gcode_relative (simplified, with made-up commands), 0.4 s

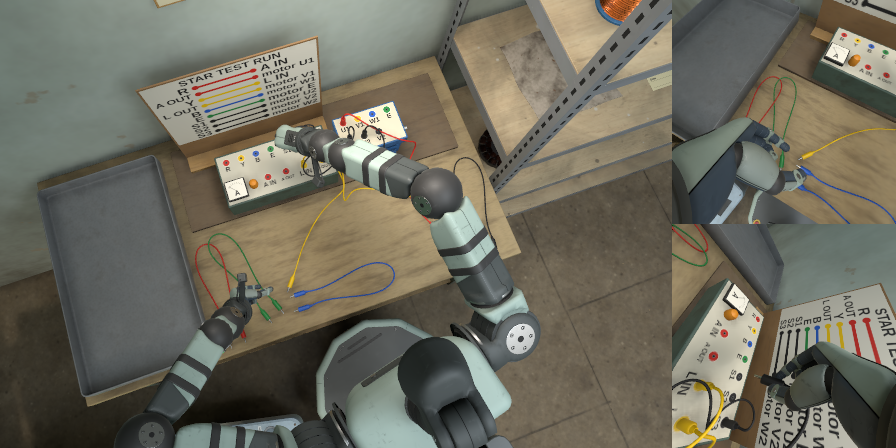R 691 -97 1052, 28 -26 -92, 72 70 2, 1, tips 12 31 104, 13 51 105, 5 38 53, -8 36 47. L 428 150 1010, -7 -75 -65, -56 -51 65, 18, tips 12 -18 104, 13 -61 105, 6 -36 62, -8 -34 55. Base. Camera 206 81 2268, 20 -13 -97, -54 -84 0

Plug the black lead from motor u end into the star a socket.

T1 G91 G1 X49.9 Y0.0 Z-51.5 A-11.6 B-9.8 C1.9 S0.0
T1 M100 (thumb) 0.4 2.8 -1.6
T1 M100 (index) 0.4 -3.1 -1.5
T2 G91 G1 X0.2 Y0.3 Z-0.1
